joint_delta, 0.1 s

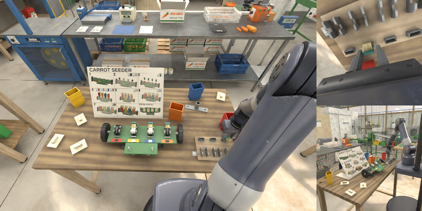R joints 31 34 107 2 37 -32, 383 -186 61, 3 0 -100, -1 100 0, 35. Torso joints 534. Base. Camera 18 155 716, 65 2 -76, 4 -100 0

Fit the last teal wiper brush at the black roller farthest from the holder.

R500501500500499501465 B500500500
